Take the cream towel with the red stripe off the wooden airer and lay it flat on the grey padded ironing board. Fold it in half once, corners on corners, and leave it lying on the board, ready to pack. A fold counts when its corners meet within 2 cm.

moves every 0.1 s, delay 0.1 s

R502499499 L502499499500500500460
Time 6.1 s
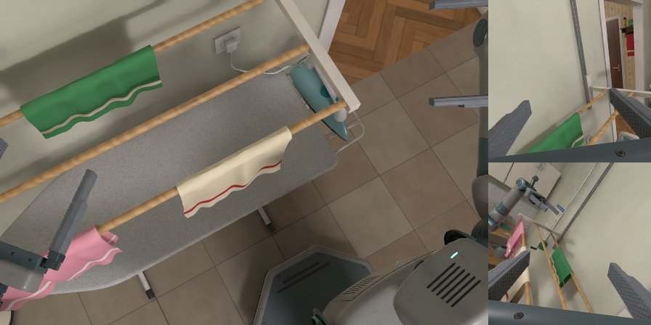C574 R567662339400507496493456590128e635728386 L428666301532507594594504468128e414743220

L505502497499501498460
L508507493498502496460
L514515488496503492462
L520523483493505488500
L525530478491506484500
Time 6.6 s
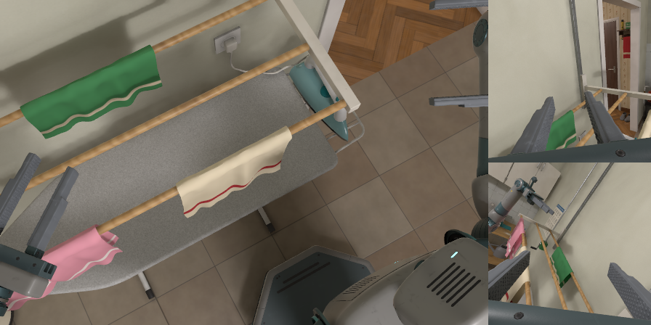C574 R567662339400507496493456590128e635728386 L431669298535508593594497465050e414745218

L529534475490508482500
L530536474490508481500e507532489
L531536474489508481500
L530536475489508481500
L530535474489509482500
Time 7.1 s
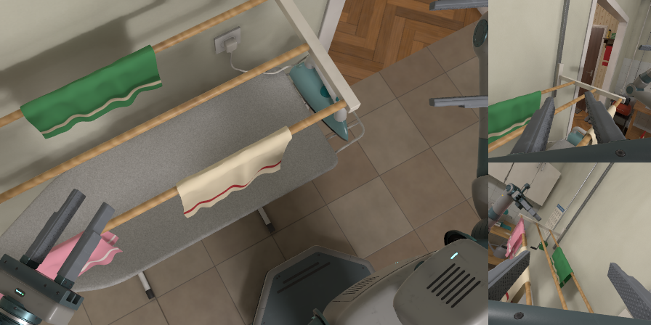C574 R567662339400507496493456590128e635728386 L442685288547509588585466459050e417759211

L531535474489509481500
L531535473489509481500
L530535474489509481500
L529534475489509482500
L527534478488508482500
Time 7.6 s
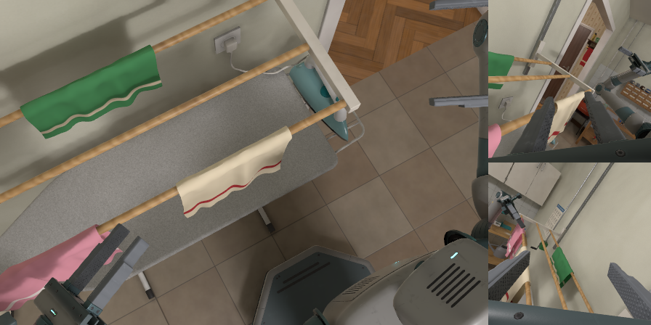C574 R567662339400507496493456590128e635728386 L455700277559507580565438457050e423776208

L526534480488508482500
L524534484487508482500
L522533487486508483500e523534496
L520532490486508483500e523530494
L519532492486508483500e524529492
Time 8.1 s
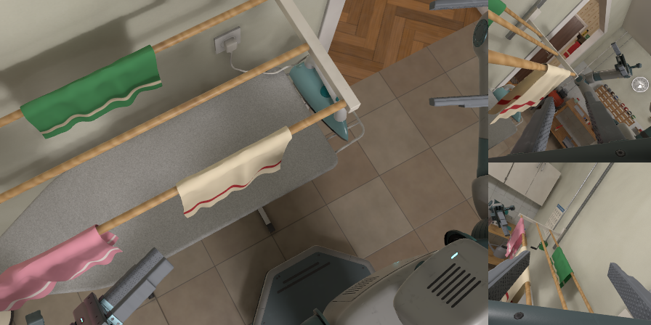C574 R567662339400507496493456590128e635728386 L464715269569504572540415465050e432793206

L519532493485507483500e525529489
L519531492485507484500
L518531492486507484500
L518531492486507484500
L518532493486507483500
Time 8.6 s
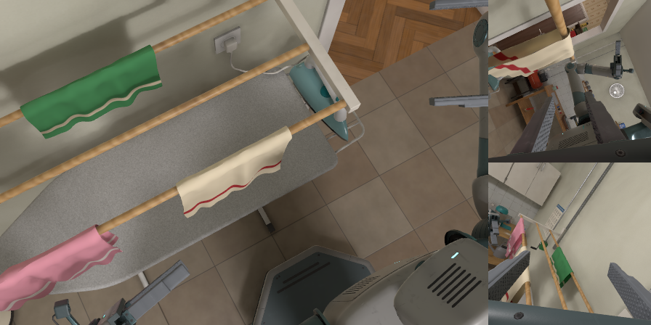C574 R567662339400507496493456590128e635728386 L472729266577499564514403482050e444806201

L518531493486507484500
L517531493486507484500
L517530492485507484500
L517531492485507483500
L518531492486507483500
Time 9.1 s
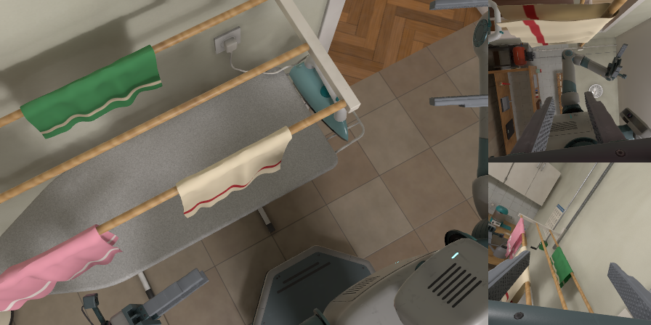C574 R567662339400507496493456590128e635728386 L479743264582492557487401504050e459817193

L518531493486507483500e537517482
L517530493486507484500e536514482
L516530493485507484500e535511481
L516530493486507484500
L516530494486507484500
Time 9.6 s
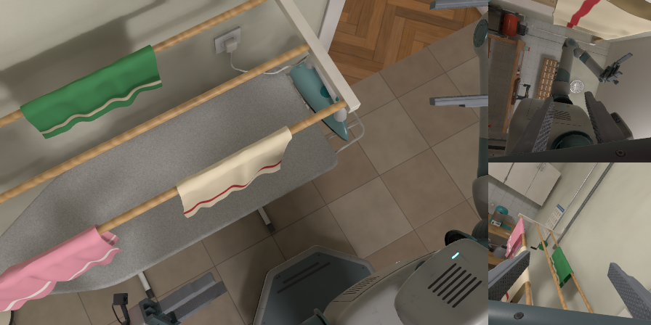C574 R567662339400507496493456590128e635728386 L486757261584482551464411527050e476824184

L515529496486507484500
L513526501486507484500
L510522508486507483500
L506517518486507483500
L501511527486507483500e499504510
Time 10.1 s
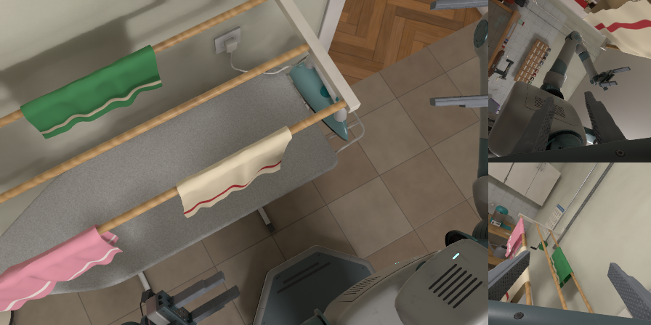C574 R567662339400507496493456590128e635728386 L492768261583470547447430549050e489826176

L497507535487507483500
L496504540487508483500
L495503543487508483500
L494502544487507483500
L494502544487507483500e491507529
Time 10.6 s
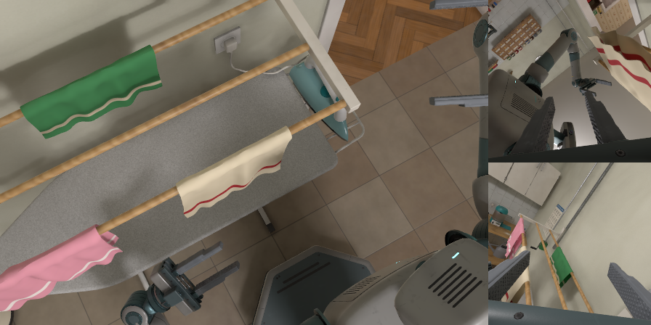C574 R567662339400507496493456590128e635728386 L490771278579457544440457567050e486828183

L494502544488507483500
L494502542488506483500
L494502539489506484500
L495502533490505487500
L496501526492504490500
